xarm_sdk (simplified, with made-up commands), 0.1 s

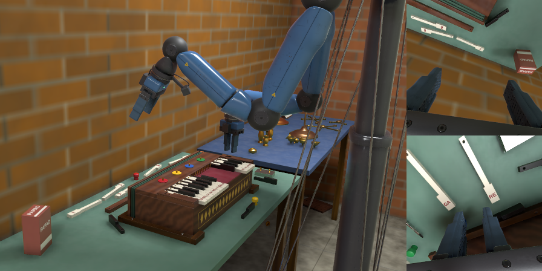R 385 -308 118, 0 1 -100, -88 47 1, 27. L 584 217 368, 47 0 -88, 0 100 0, 94. Base. Camera 91 1489 677, 22 -94 -27, -97 -24 4
right.set_servo_cartesian([384.5, -308.2, 118.1, 179.6, 0.6, -118.0])
right.set_gripper_position(245)
left.set_servo_cartesian([583.6, 216.8, 368.2, -180.0, 27.8, 179.9])
left.set_gripper_position(850)
base.move(0.0, 0.0, 0.0)

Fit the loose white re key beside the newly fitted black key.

right.set_servo_cartesian([361.8, -344.5, 94.7, 180.1, 0.0, -108.4])
left.set_servo_cartesian([583.9, 216.6, 368.2, -180.0, 27.8, 179.9])
